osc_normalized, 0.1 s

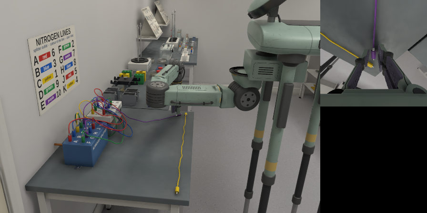R 525 -294 799, -4 -3 -100, 62 -78 0, 22. Base. Camera 417 1201 1443, 12 -92 -38, -99 -14 1

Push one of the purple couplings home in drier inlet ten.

[0.002, 0.001, -0.034, 0.000, 0.000, 0.000, 0.63, 0.000, 0.000, 0.000]
